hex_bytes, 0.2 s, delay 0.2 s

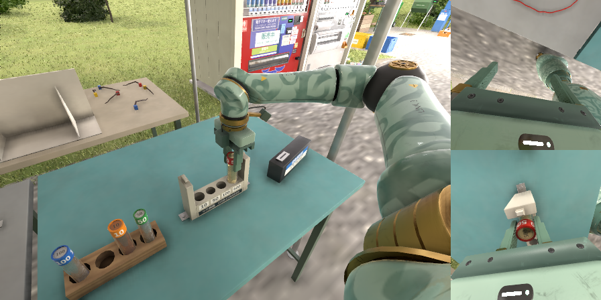R 20 383 439, -1 100 0, 57 0 -82, 32. L -494 176 -234, 0 100 0, 72 0 69, 110. Base. Head -44 38. Camera 499, 0 61 79, 100 0 0

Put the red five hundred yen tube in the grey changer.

8047F8842800800800C05800800800800800800000800800800800800
